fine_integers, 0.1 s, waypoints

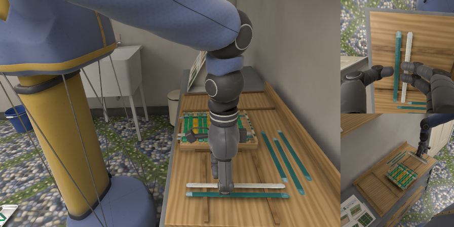R 736 -347 68, 0 0 -100, -24 97 0, 14, tips 0 -19 159, 15 17 160, -15 17 160. Base. Camera 797 -789 499, -34 82 -46, 94 34 -9
73639,-34670,6810,-3866,31132,51,1400,0,-1916,15884,1517,1721,15995,-1517,1747,16044,0,0,0

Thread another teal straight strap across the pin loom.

74514,-34335,2919,-3879,31125,51,1412,0,-1897,15855,1517,1774,16039,-1517,1742,16019,0,-7,-7
